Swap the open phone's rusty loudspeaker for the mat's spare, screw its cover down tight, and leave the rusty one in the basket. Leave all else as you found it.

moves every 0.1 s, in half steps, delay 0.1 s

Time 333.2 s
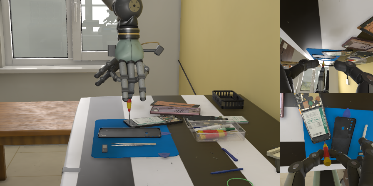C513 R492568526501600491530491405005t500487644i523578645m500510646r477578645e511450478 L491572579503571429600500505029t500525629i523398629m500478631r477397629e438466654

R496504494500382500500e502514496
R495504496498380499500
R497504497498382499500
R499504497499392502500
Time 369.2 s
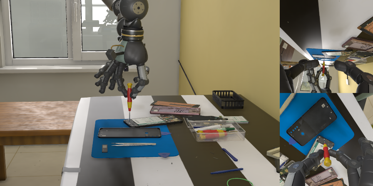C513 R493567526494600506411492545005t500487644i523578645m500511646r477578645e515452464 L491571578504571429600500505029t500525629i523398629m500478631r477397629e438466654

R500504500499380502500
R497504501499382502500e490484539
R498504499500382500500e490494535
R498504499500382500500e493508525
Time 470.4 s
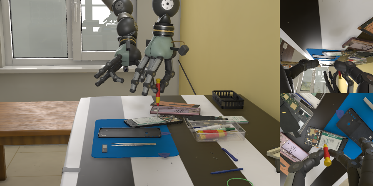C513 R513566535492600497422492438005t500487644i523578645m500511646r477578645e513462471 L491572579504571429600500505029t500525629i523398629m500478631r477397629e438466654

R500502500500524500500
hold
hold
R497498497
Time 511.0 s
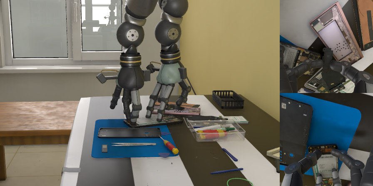C513 R493586531500600500464500593020t500480645i523601631m500518646r477600631e511482468 L527585550513599511574483565013t500516628i523408637m500486631r477408637e500476603

R502502494
R503502493
hold
R500502496
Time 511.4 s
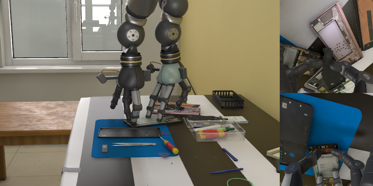C513 R494586530500600500464500593020t500481645i523601631m500518646r477600631e511482467 L527585550513599511574483565013t500516628i523408637m500486631r477408637e500476603

R499498497
R499494497
R499490497
R499488497
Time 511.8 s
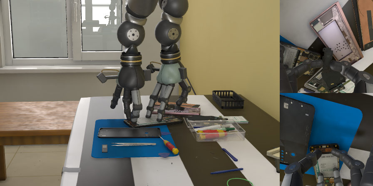C513 R494586530500600500464500593021t500480645i523601631m500519647r477600631e511482467 L527585550513599511574483565013t500516628i523408637m500486631r477408637e500476603

Rm500499500
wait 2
Rt500497500m500503500
R498500499t500493500m500507500
hold
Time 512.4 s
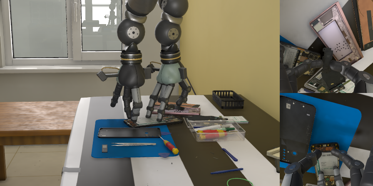C513 R494585530500600500464500593021t500480645i523601631m500518647r477600631e511481467 L527585550513599511574483565013t500516628i523408637m500486631r477408637e500476603

hold
hold
hold
hold
R499506497500502500500
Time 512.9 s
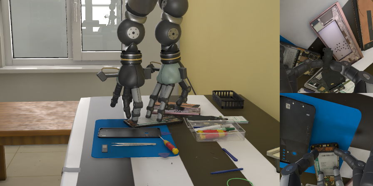C513 R494585530500600500464500593034t500474645i523601631m500525647r477600631e511481467 L527585550513599511574483565013t500516628i523408637m500486631r477408637e500476603

R500512496500504500500
R500512496
R499508497
hold
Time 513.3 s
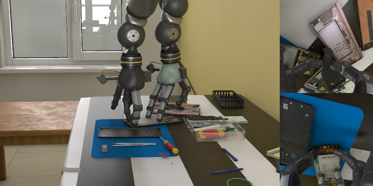C513 R494587530500600500466500594032t500473645i523601631m500523646r477600631e511483467 L527585550513598511574483565013t500516628i523408637m500486631r477408637e500476603

R499504497
Rm500503501
hold
Rt500502500i500502498m500500501r500502498
Rt500505500m500497501
Rt500504499i500501499m500495499
Rt500509497i500498502m500487496r500499501
Rt500513495i500495504m500481493r500496503
Rt500513496i500493506r500493505
Ri500493506r500493505
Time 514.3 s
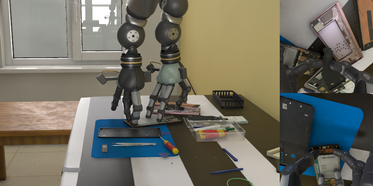C513 R494587530500600500466500594030t500474645i523597634m500522646r477597634e511483467 L527585550513599511574483565013t500516628i523408637m500486631r477408637e500476603

Ri500493505r500493505
Rr500493504
Rr500493504
Rr500494504
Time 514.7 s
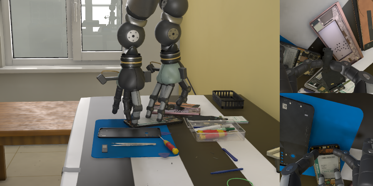C513 R494587530500600500466500594030t500474645i523587642m500522646r477587641e511483467 L527585550513599511574483565013t500516628i523408637m500486631r477408637e500476603

Rr500493504
hold
Ri500503498r500498501
R499500497r500499500
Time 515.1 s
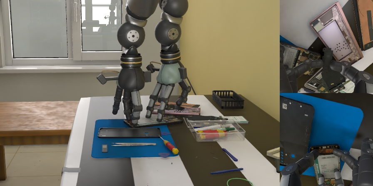C513 R494587530500600500466500594030t500474645i523586642m500522646r477581644e511483467 L527585550513599511574483565013t500516628i523408637m500486631r477408637e500476603

R499498497
R499494497
R499492497r500497501
R501490498
R501488498
R498482499
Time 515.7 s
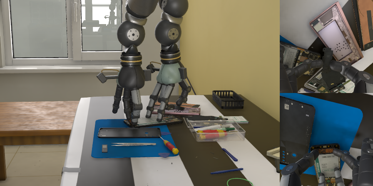C513 R494586530500600500466500594030t500474645i523586642m500522646r477578645e511482466 L527585550513599511574483565013t500516628i523408637m500486631r477408637e500476603

R496478498
R498476499
R498476499
R498484499
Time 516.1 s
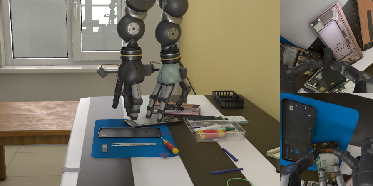C513 R494581530500600500466500594030t500474645i523586642m500522646r477578645e512480466 L527585550513599511574483565013t500516628i523408637m500486631r477408637e500476603

hold
hold
R496486483e508474492 L498490499
R494474467e513456480 L498474499
